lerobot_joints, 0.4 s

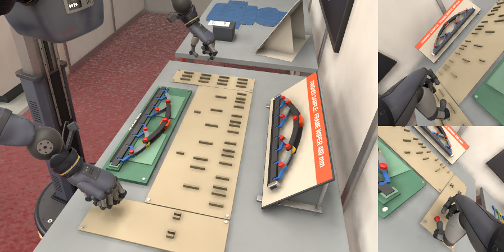R joints 44 77 -85 105 40 -20 37, 442 -368 13, 0 0 -100, 94 34 0, 11, tips 17 29 106, 17 66 108, 6 43 74, -10 40 66, -22 39 59. L joints 58 86 -90 132 30 -47 65, 405 320 125, 0 0 -100, -100 9 0, 25, tips 16 -20 106, 16 -75 108, 7 -44 74, -10 -40 65, -21 -39 59. Torso joints 766. Camera 865 -791 658, -34 74 -58, 90 43 2
{"right_j1.pos": 43.7, "right_j2.pos": 77.3, "right_j3.pos": -85.3, "right_j4.pos": 104.9, "right_j5.pos": 40.1, "right_j6.pos": -20.2, "right_j7.pos": 37.4, "right_grip.pos": 11, "right_thumb_x.pos": 17.5, "right_thumb_y.pos": 28.7, "right_thumb_z.pos": 106.4, "right_index_x.pos": 17.3, "right_index_y.pos": 65.6, "right_index_z.pos": 108.3, "right_middle_x.pos": 6.3, "right_middle_y.pos": 43.3, "right_middle_z.pos": 73.8, "right_ring_x.pos": -10.1, "right_ring_y.pos": 40.1, "right_ring_z.pos": 65.9, "right_little_x.pos": -21.7, "right_little_y.pos": 38.7, "right_little_z.pos": 59.3, "left_j1.pos": 58.3, "left_j2.pos": 86.2, "left_j3.pos": -89.6, "left_j4.pos": 132.1, "left_j5.pos": 30.3, "left_j6.pos": -46.6, "left_j7.pos": 65.0, "left_grip.pos": 26, "left_thumb_x.pos": 16.2, "left_thumb_y.pos": -19.5, "left_thumb_z.pos": 106.5, "left_index_x.pos": 16.3, "left_index_y.pos": -74.6, "left_index_z.pos": 107.7, "left_middle_x.pos": 6.6, "left_middle_y.pos": -43.8, "left_middle_z.pos": 73.8, "left_ring_x.pos": -9.8, "left_ring_y.pos": -40.4, "left_ring_z.pos": 65.5, "left_little_x.pos": -21.5, "left_little_y.pos": -39.0, "left_little_z.pos": 59.2, "t1.pos": 766.3}

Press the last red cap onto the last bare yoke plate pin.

{"right_j1.pos": 41.7, "right_j2.pos": 75.7, "right_j3.pos": -84.7, "right_j4.pos": 102.9, "right_j5.pos": 37.3, "right_j6.pos": -19.1, "right_j7.pos": 39.4, "right_grip.pos": 3, "right_thumb_x.pos": 17.5, "right_thumb_y.pos": 33.2, "right_thumb_z.pos": 106.4, "right_index_x.pos": 18.3, "right_index_y.pos": 60.2, "right_index_z.pos": 107.8, "right_middle_x.pos": 6.2, "right_middle_y.pos": 43.7, "right_middle_z.pos": 73.1, "right_ring_x.pos": -10.1, "right_ring_y.pos": 40.1, "right_ring_z.pos": 65.8, "right_little_x.pos": -21.4, "right_little_y.pos": 38.6, "right_little_z.pos": 59.0, "left_j1.pos": 58.3, "left_j2.pos": 86.2, "left_j3.pos": -89.6, "left_j4.pos": 132.1, "left_j5.pos": 30.3, "left_j6.pos": -46.6, "left_j7.pos": 65.0, "left_grip.pos": 26, "left_thumb_x.pos": 17.0, "left_thumb_y.pos": -19.4, "left_thumb_z.pos": 106.3, "left_index_x.pos": 16.9, "left_index_y.pos": -74.1, "left_index_z.pos": 107.4, "left_middle_x.pos": 6.6, "left_middle_y.pos": -43.8, "left_middle_z.pos": 73.7, "left_ring_x.pos": -9.9, "left_ring_y.pos": -40.9, "left_ring_z.pos": 65.1, "left_little_x.pos": -21.0, "left_little_y.pos": -39.2, "left_little_z.pos": 58.7, "t1.pos": 766.3}
